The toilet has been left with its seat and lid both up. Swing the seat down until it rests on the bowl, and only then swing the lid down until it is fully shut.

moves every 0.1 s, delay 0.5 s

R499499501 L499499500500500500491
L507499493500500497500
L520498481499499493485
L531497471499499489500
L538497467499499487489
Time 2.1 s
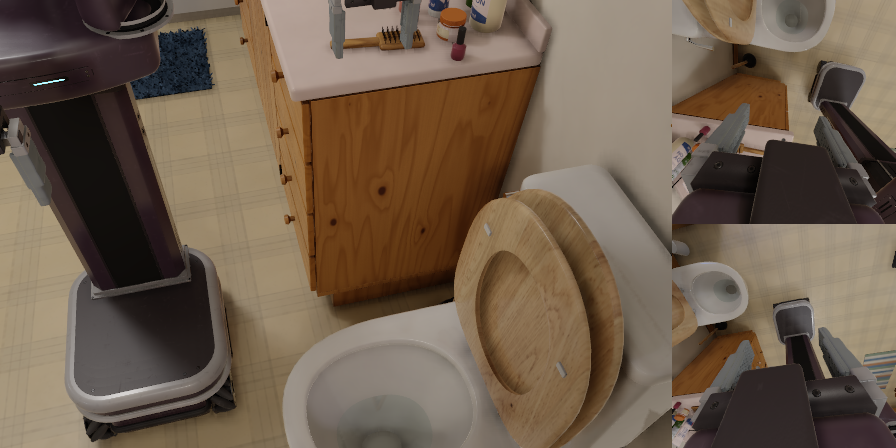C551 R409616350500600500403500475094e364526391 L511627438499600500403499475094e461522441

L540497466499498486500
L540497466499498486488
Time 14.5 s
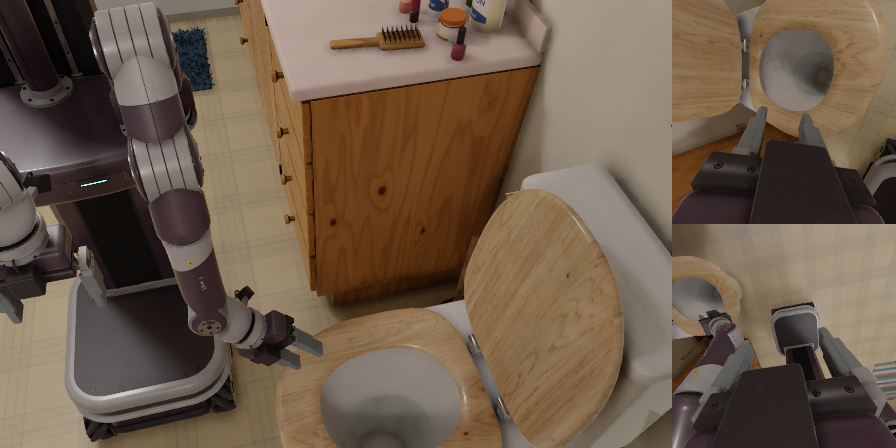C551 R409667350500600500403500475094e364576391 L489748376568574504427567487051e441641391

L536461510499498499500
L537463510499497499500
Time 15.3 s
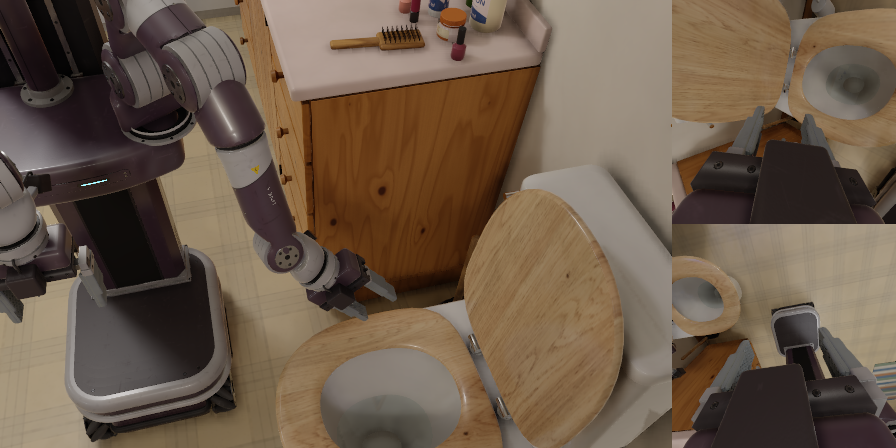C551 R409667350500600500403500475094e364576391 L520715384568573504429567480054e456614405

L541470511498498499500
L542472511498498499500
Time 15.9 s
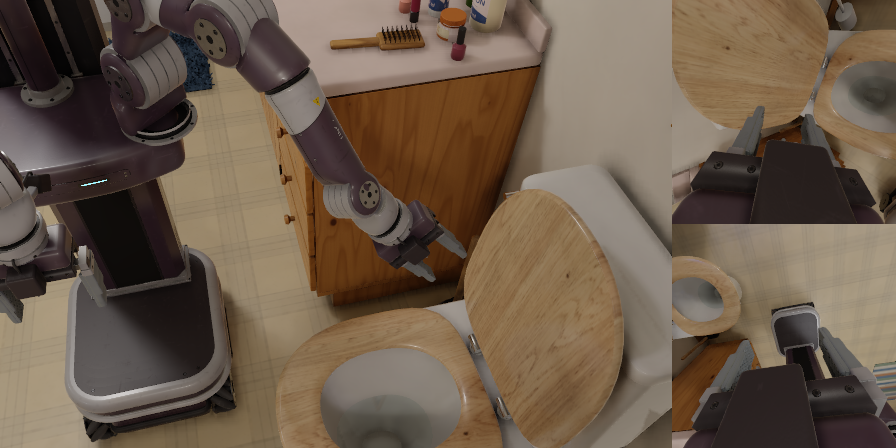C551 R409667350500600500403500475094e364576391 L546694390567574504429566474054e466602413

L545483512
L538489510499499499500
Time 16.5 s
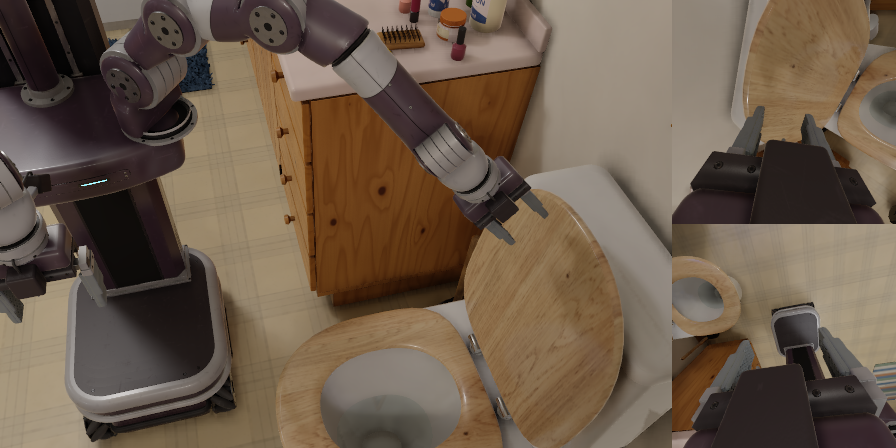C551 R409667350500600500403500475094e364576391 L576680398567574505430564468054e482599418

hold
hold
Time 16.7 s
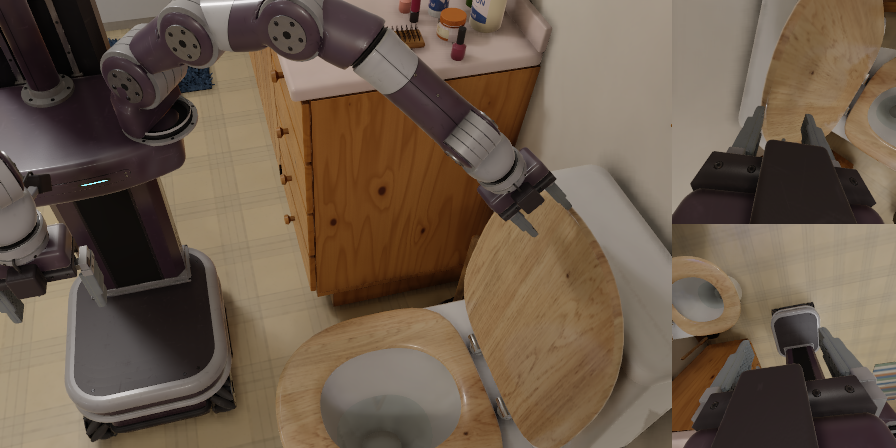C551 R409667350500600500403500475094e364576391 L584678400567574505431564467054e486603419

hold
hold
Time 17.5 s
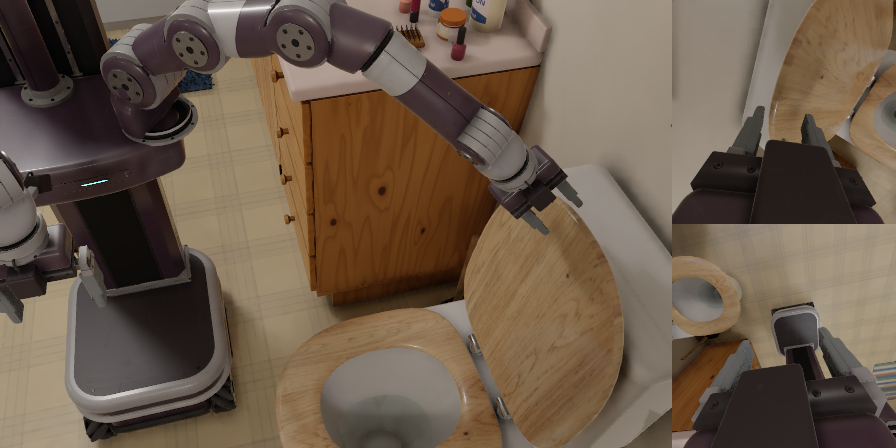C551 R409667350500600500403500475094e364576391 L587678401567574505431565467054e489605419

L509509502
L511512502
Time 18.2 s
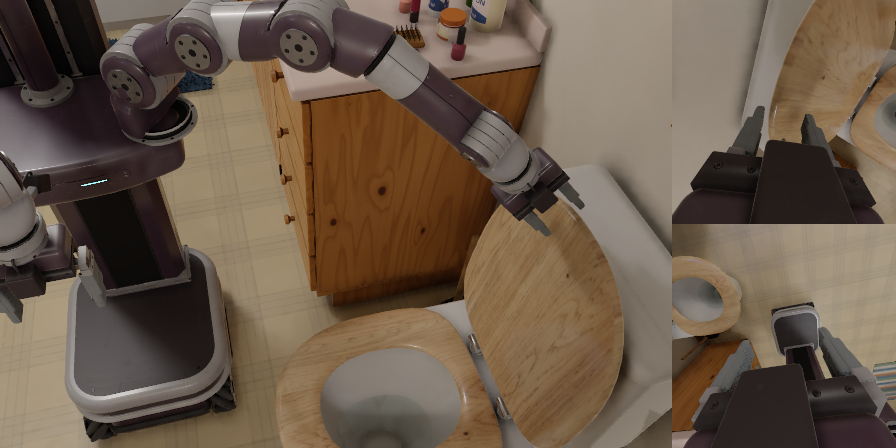C551 R409667350500600500403500475094e364576391 L589680401567574505431565467054e490608419

L476495495500501500496
L467495493500502500500
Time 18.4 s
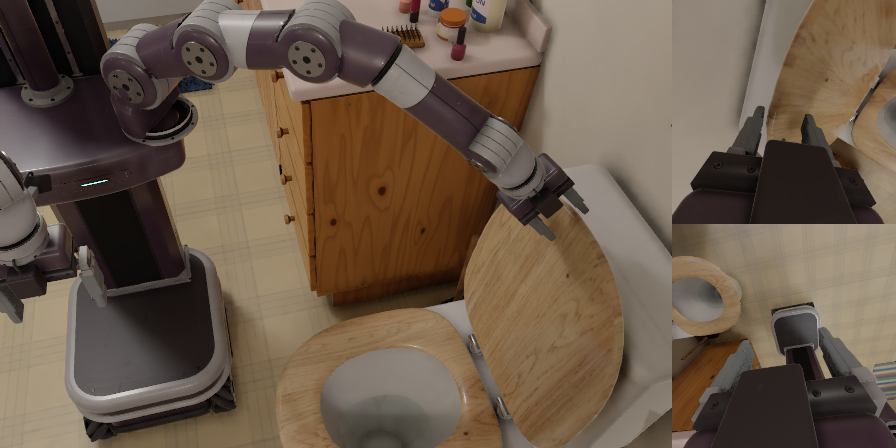C551 R409667350500600500403500475094e364576391 L592683401567574505431565467054e492612419

L459497491500502500496
L452498490500502500500
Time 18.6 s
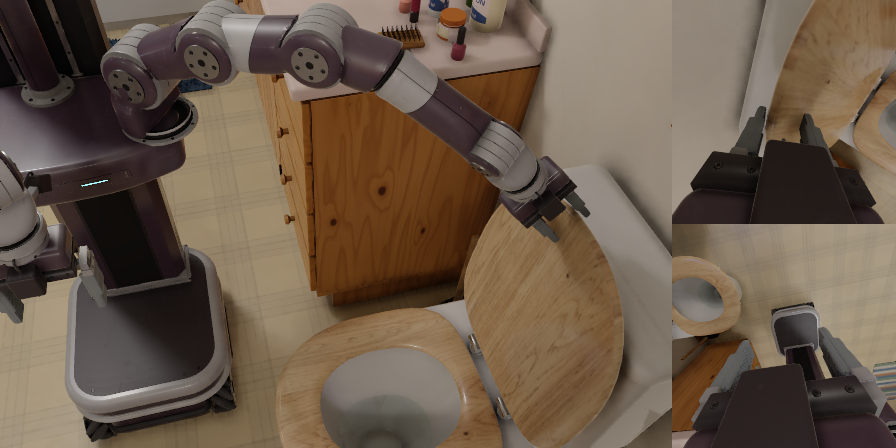C551 R409667350500600500403500475094e364576391 L593684401567574505431565467050e493614419

L448501489500502500496
L447504488500502500500
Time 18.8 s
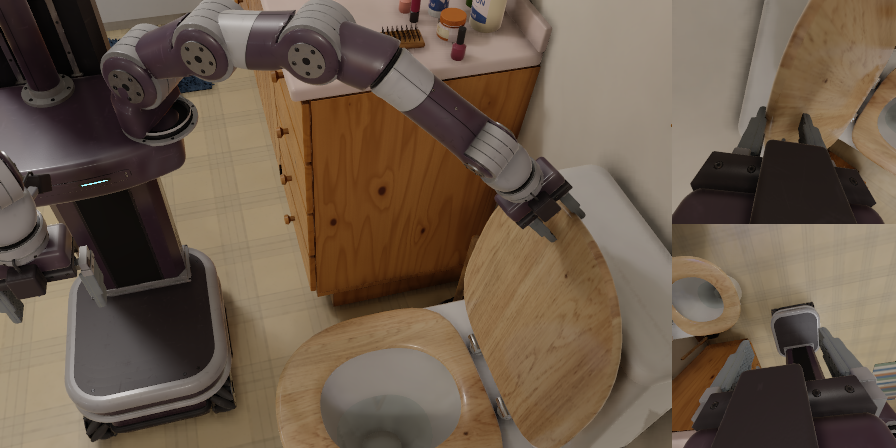C551 R409667350500600500403500475094e364576391 L590684400568573504431565468046e491611419

L448507489501502501496
L448510489501503501500
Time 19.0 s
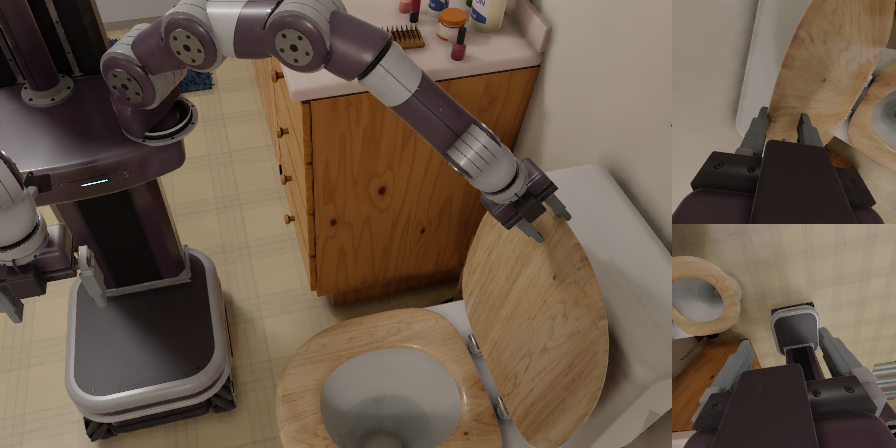C551 R409667350500600500403500475094e364576391 L583683399568573503431566469043e487605418

L449513489501503501496e474496496
L450516489501502501500
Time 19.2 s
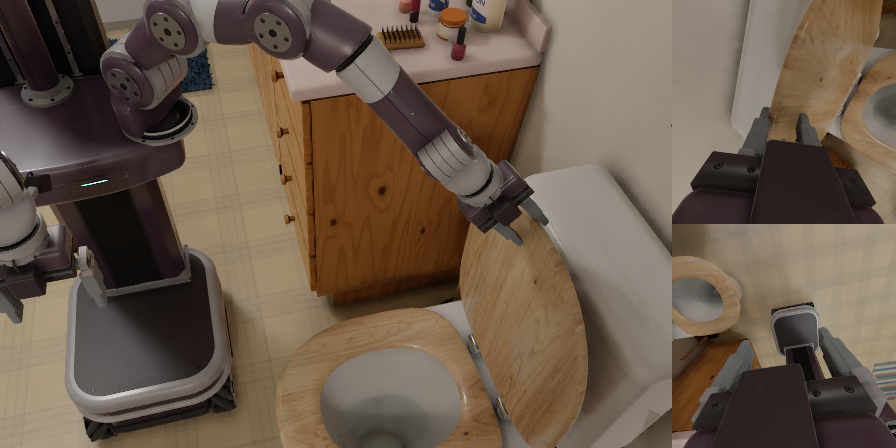C551 R409667350500600500403500475094e364576391 L573682396569573502431566470039e481600418

L450519489501502501496
L451522489501502501500
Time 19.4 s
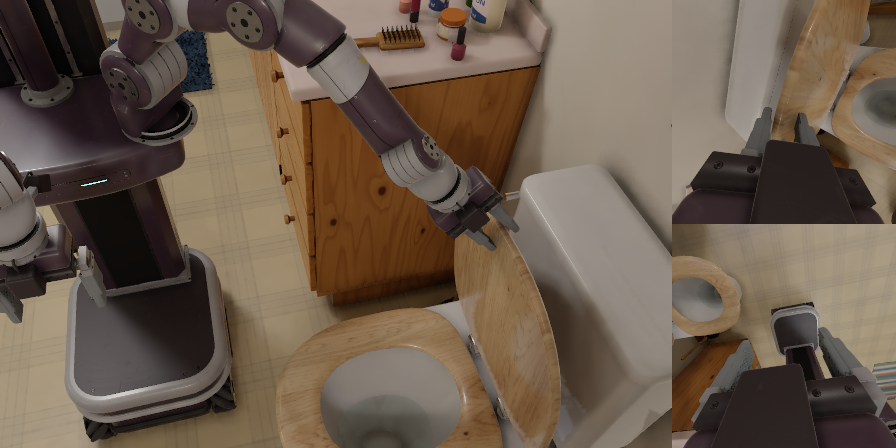C551 R409667350500600500403500475094e364576391 L562683393569572501431566471035e473597417

L452524489501502500496
L454527489501502500500
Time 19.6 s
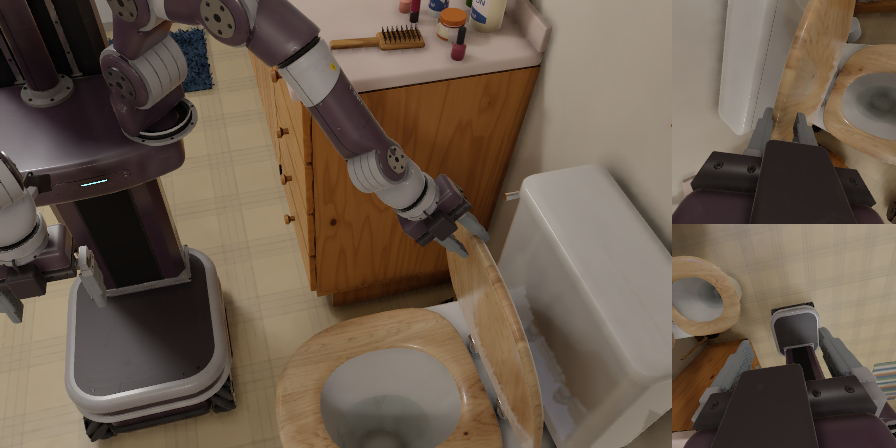C551 R409667350500600500403500475094e364576391 L550685390569572500430567473031e466596417

L456529490502502501496
L457531490502502501500
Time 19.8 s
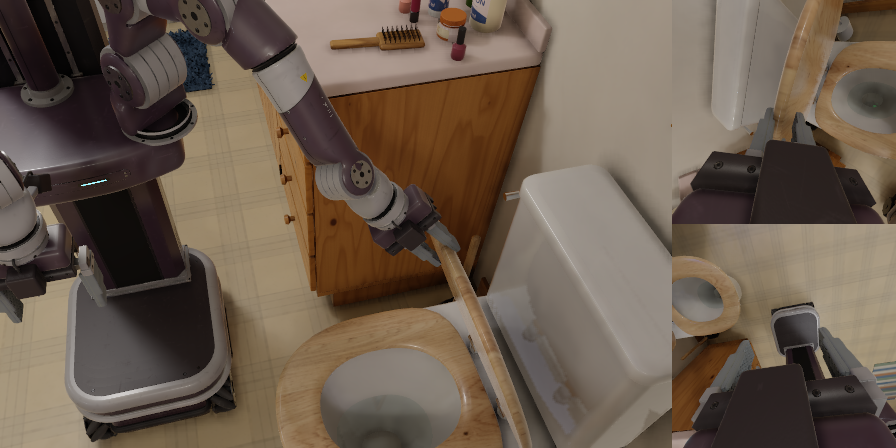C551 R409666350500600500403500475094e364576391 L540688388569572499430567475028e461596416

L459533491501502501500
L461534491501502501500
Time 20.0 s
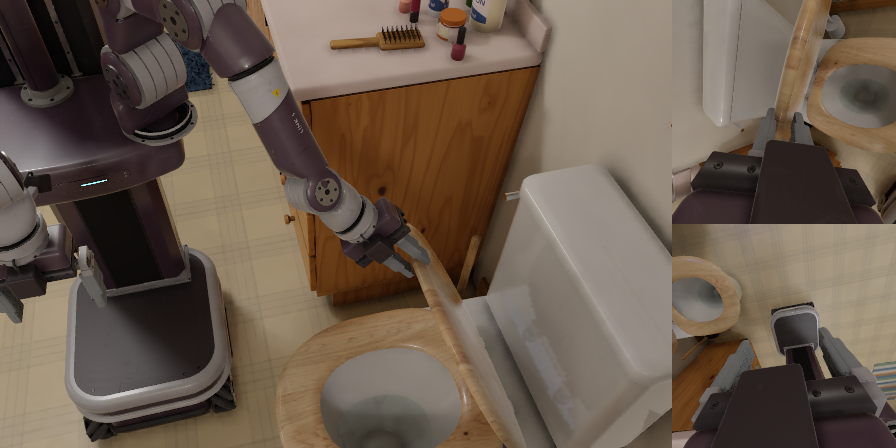C551 R409667350500600500403500475094e364576391 L529693385569572499429567477024e455597415

L462537492502502501500
L464539492502503500500
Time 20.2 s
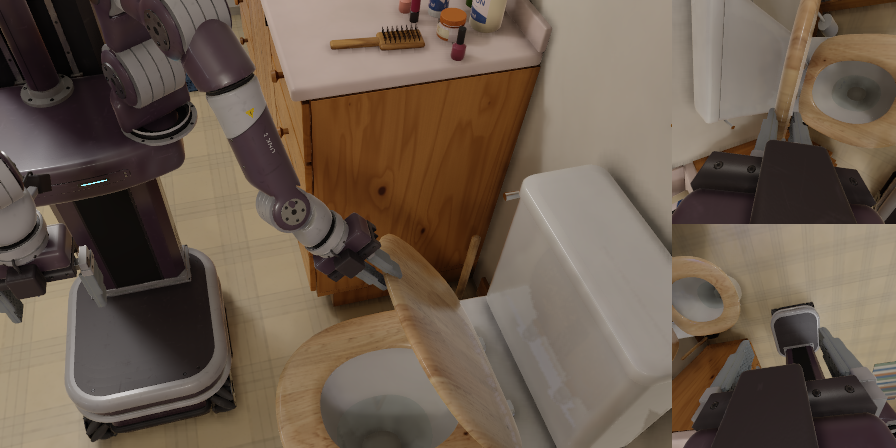C551 R409667350500600500403500475094e364576391 L519699382569572498430568478021e451601413

L467540492501502500500
L470542493501502501500
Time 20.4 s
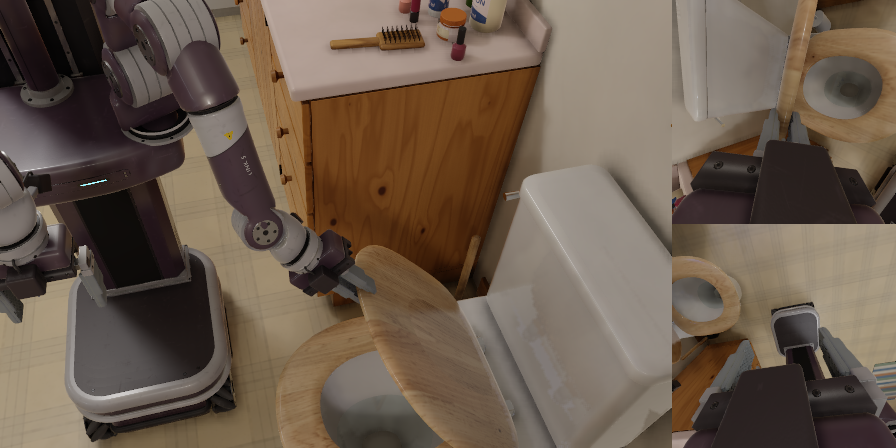C551 R409667350500600500403500475094e364576391 L509706380569572499429568481017e448605409

L472544493502502502510
L475546494502501502500
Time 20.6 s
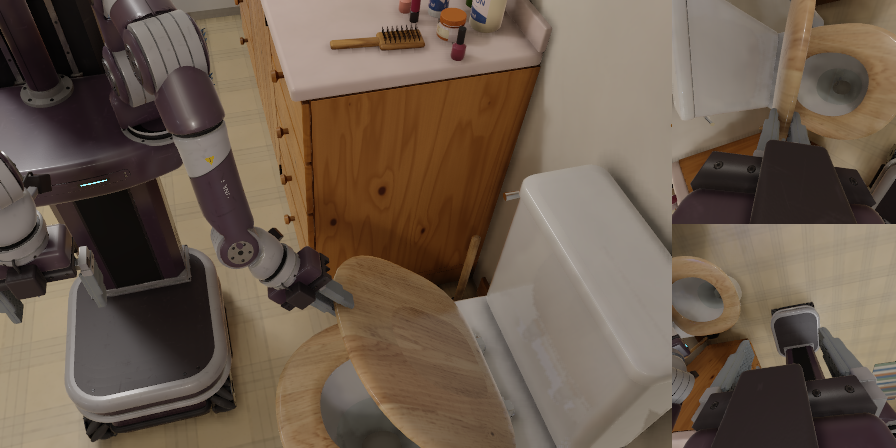C551 R409667350500600500403500475094e364576391 L501714378569572499429568482017e445610405

L478548494502501502500
L480549495502502501500
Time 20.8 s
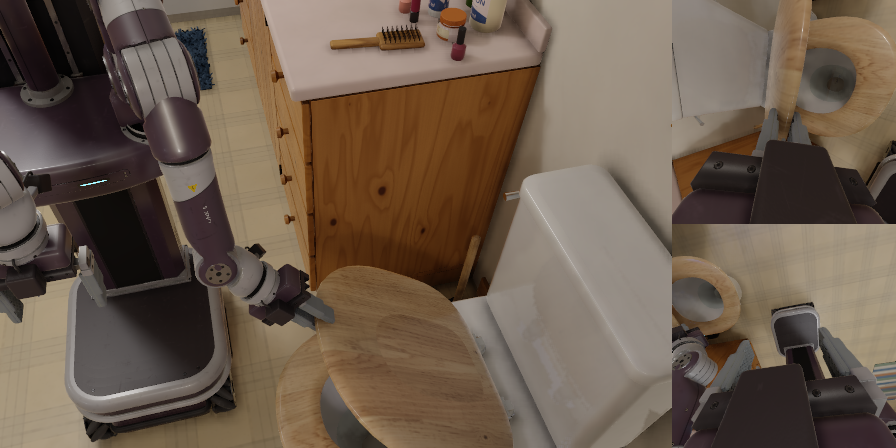C551 R409666350500600500403500475094e364576391 L493723376569572499429568485019e441617401

L483549495502502501505
L486548496
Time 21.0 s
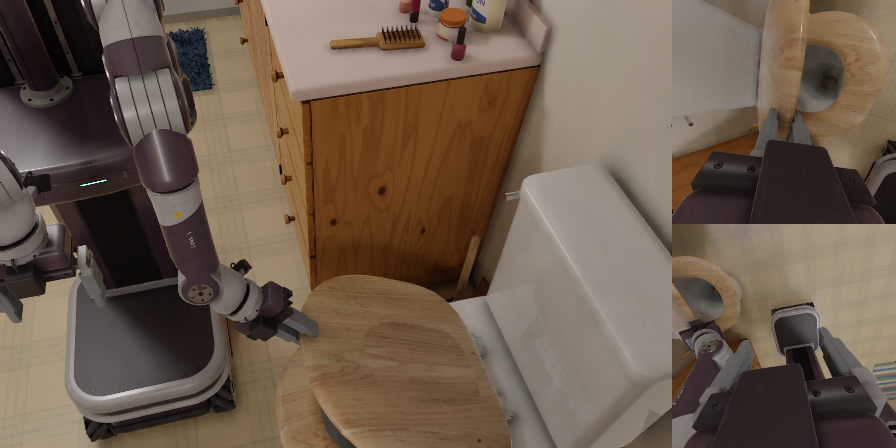C551 R409666350500600500403500475094e364576391 L486732374570572499429569487021e438625397

L490547497501501501508
L493542497502501501500
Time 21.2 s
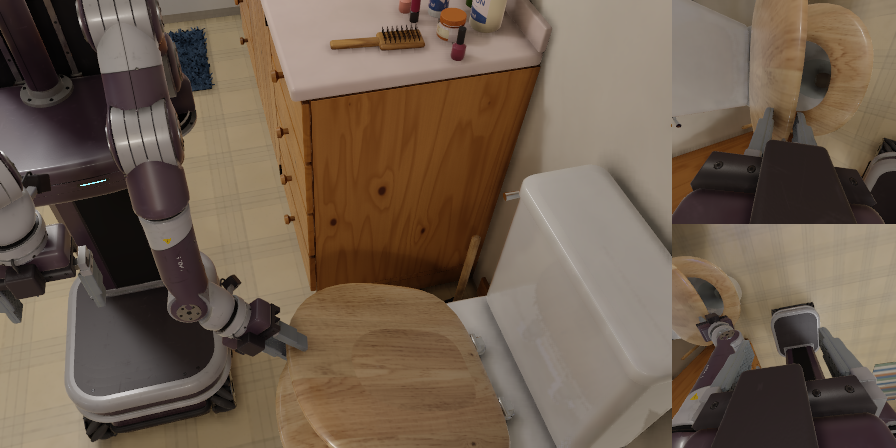C551 R409667350500600500403500475094e364576391 L481742373569572500428569488030e435634393

L495536498
L496529498501501501500
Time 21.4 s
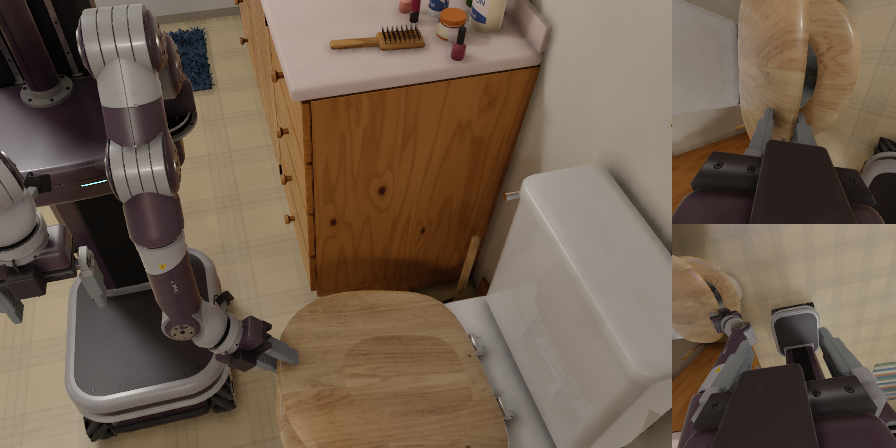C551 R409667350500600500403500475094e364576391 L477754372569572501428569490030e432645390

L496523499501501501500
L497518498
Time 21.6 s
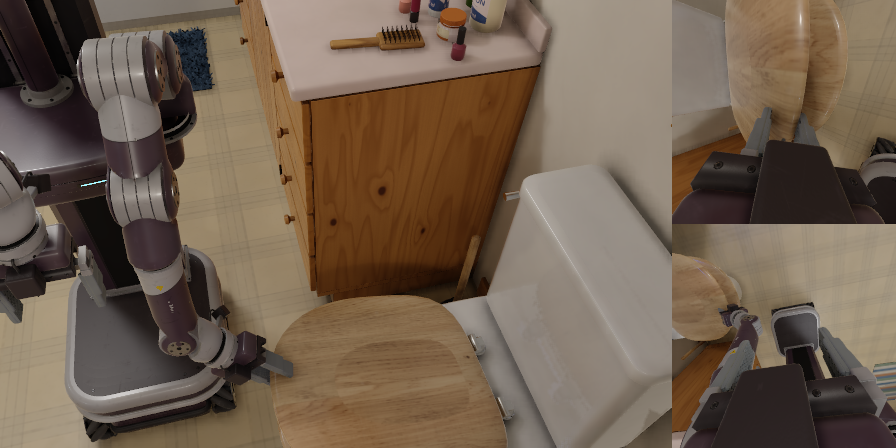C551 R409666350500600500403500475094e364576391 L474764371569572502428569492035e430656388

L498514499500501501500
L498511499
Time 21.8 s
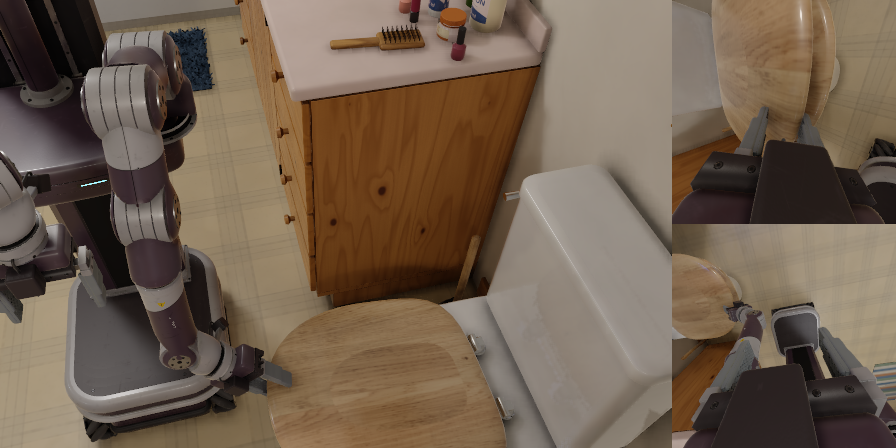C551 R409667350500600500403500475094e364576391 L472774371569572503428569493043e429666388

L498509499
L498507499501500500500
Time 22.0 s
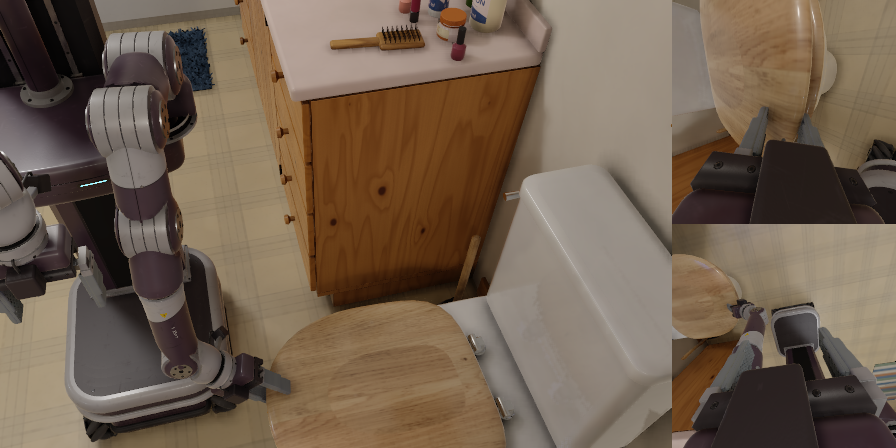C551 R409667350500600500403500475094e364576391 L471781371569572504428569494044e428673388

L498504500
L499501500
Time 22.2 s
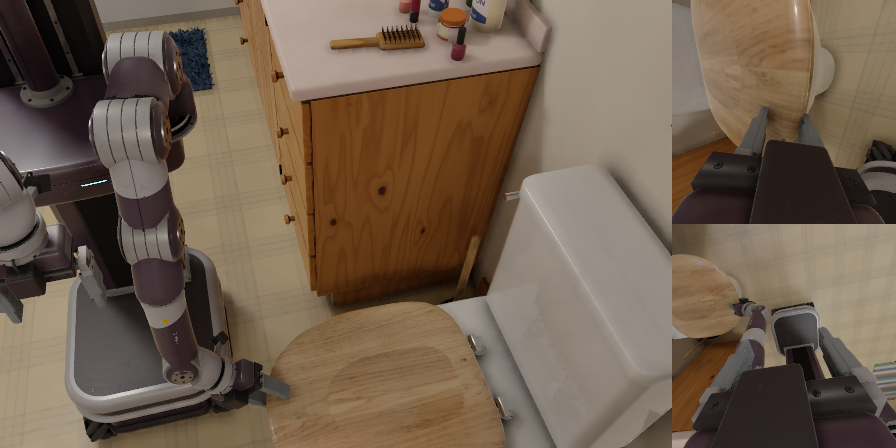C551 R409667350500600500403500475094e364576391 L471786370569573504428569495044e428678389

hold
hold
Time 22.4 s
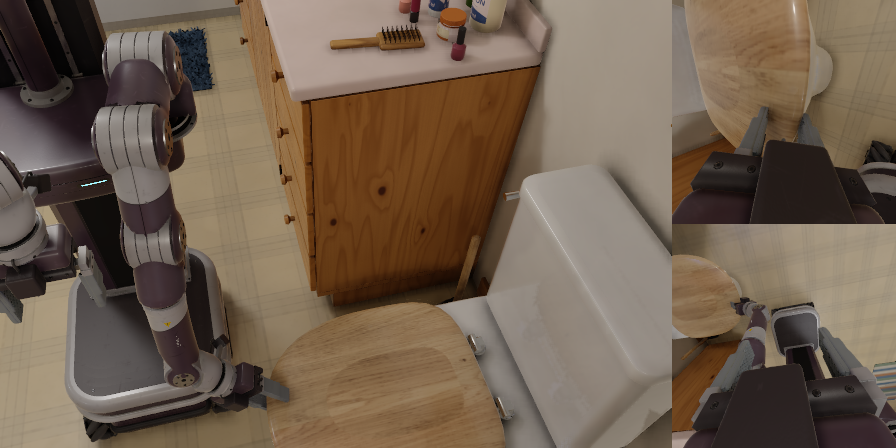C551 R409666350500600500403500475094e364576391 L470789370568573504427568495044e428681390

L491501500
L481499500500500500519
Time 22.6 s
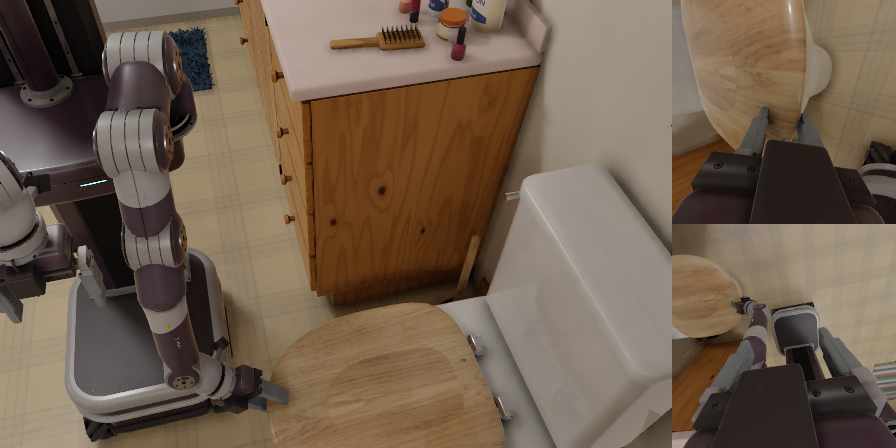C551 R409666350500600500403500475094e364576391 L470791370568573504427568496043e427683390

L477488500
L477476499500500501540
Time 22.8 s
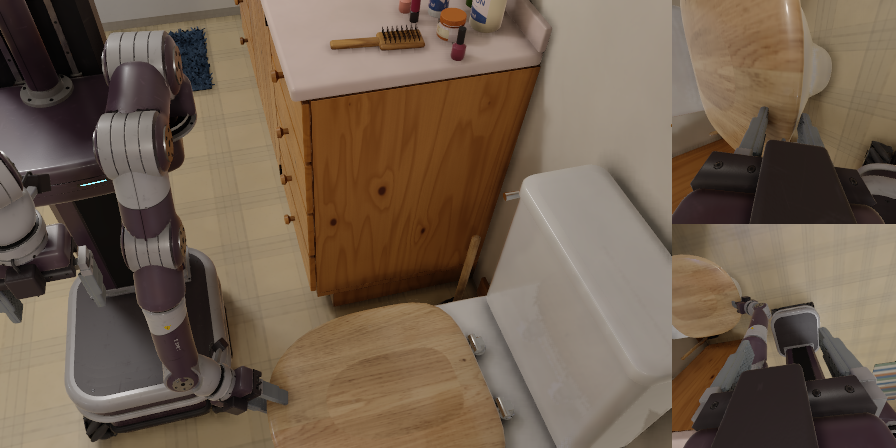C551 R409666350500600500403500475094e364576391 L470791370569573505427569496044e427684390

L483466499500500501528
L490461500500500500506
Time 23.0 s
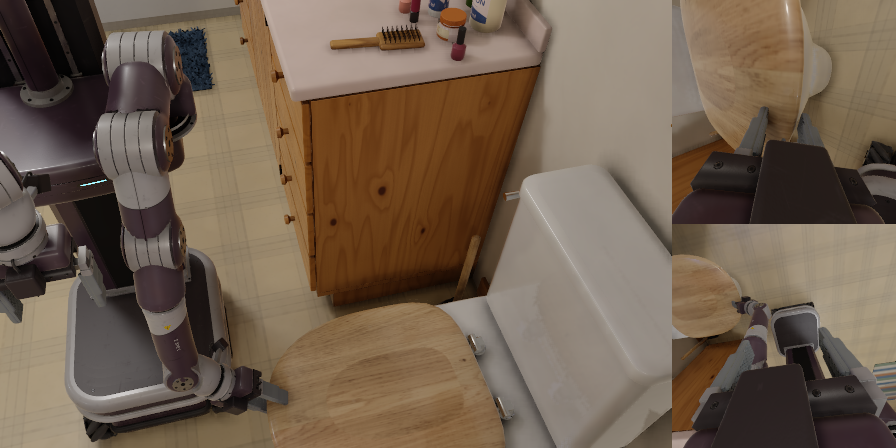C551 R409667350500600500403500475094e364576391 L469791370569573504427569496044e427684390

Re500501500 L495463501e495463490
L498471501
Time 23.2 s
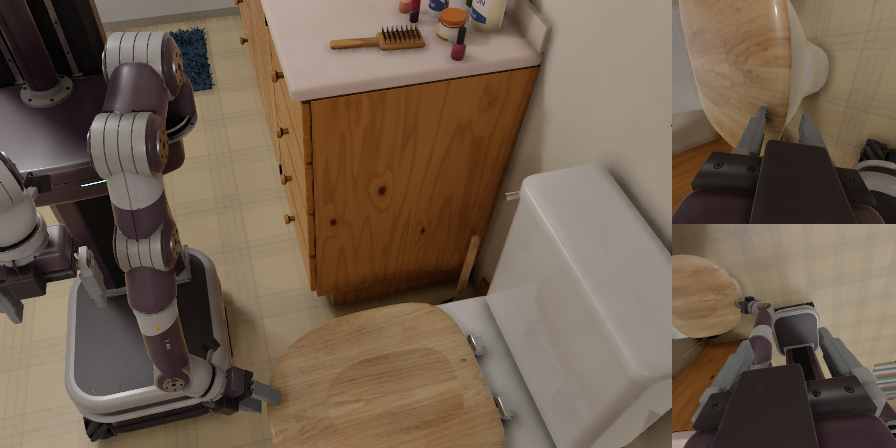C551 R409667350500600500403500475094e364576391 L465790370569572505428569496062e424684390

L499483501
L500494501
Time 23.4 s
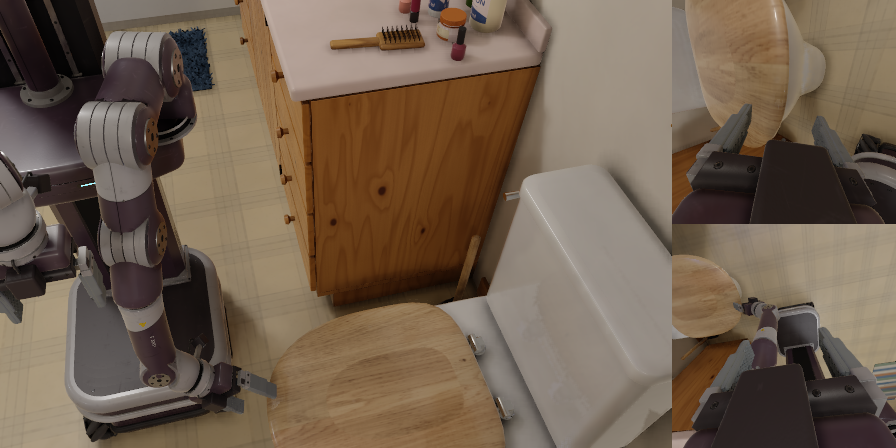C551 R409667350500600500403500475094e364576391 L460784369568573504427568496091e421678388

hold
hold
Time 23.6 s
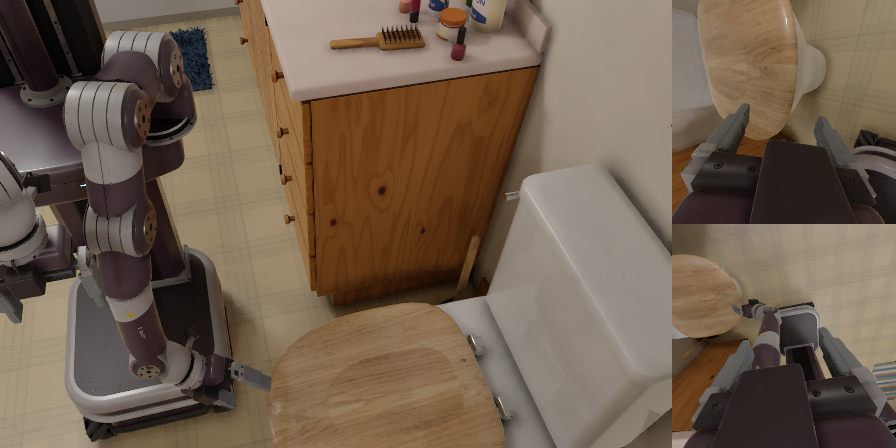C551 R409667350500600500403500475094e364576391 L458776369568573503427568496094e419669386

hold
hold
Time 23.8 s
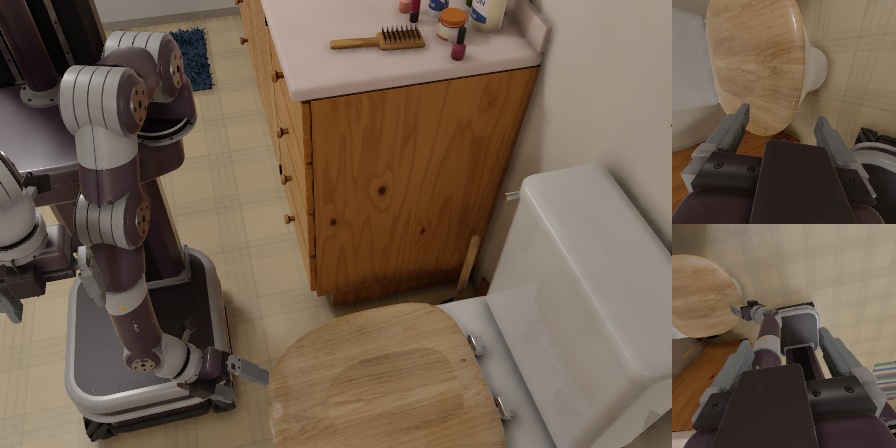C551 R409667350500600500403500475094e364577391 L458771369568573503427568496094e418662385

hold
hold
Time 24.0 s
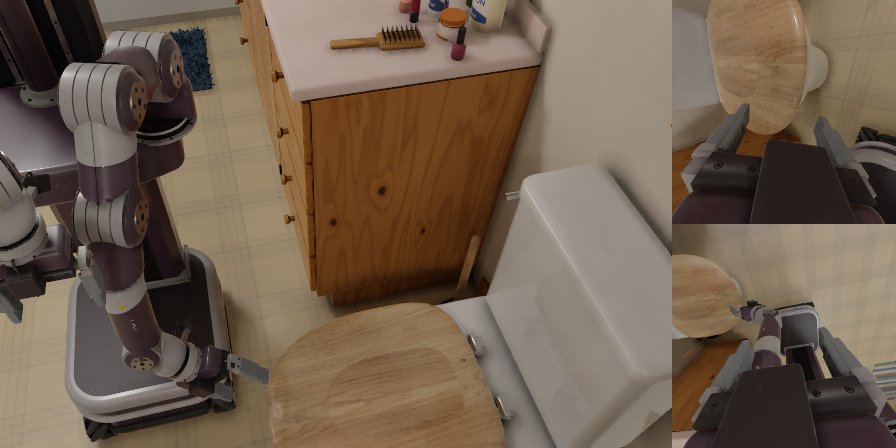C551 R409667350500600500403500475094e364577391 L458770369568573504427568496094e418661385

hold
hold
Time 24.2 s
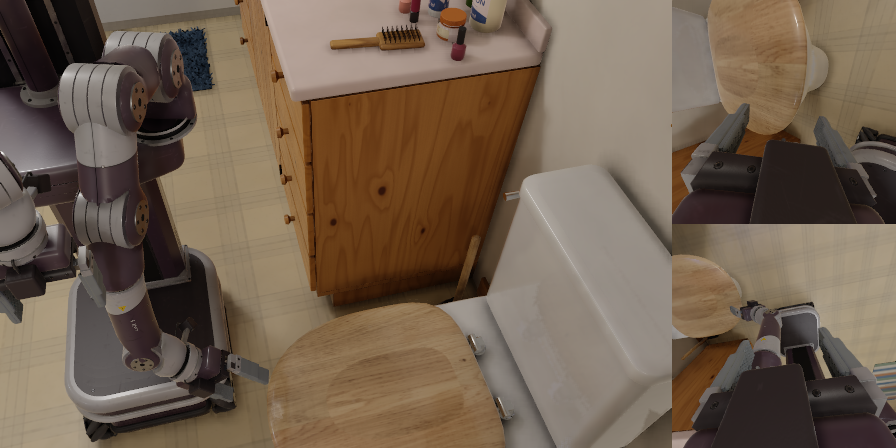C551 R409667350500600500403500475094e364577391 L458770369568573504427568496094e418661384

hold
hold
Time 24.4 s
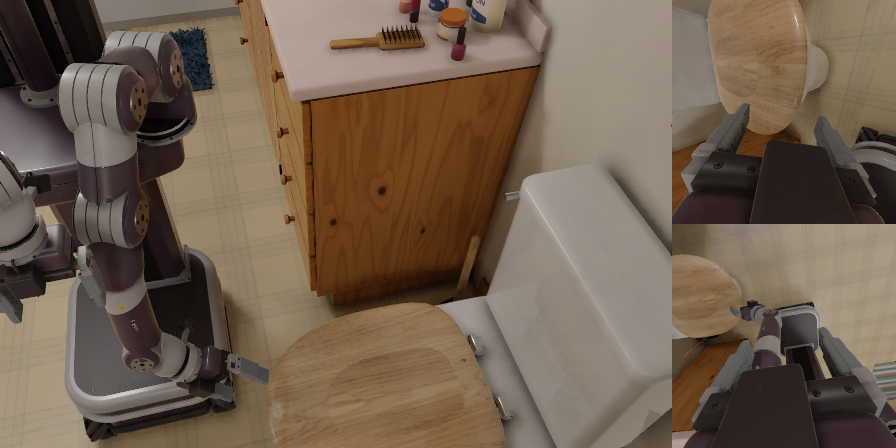C551 R409667350500600500403500475094e364577391 L458770369568573504427568496094e418661384

hold
hold
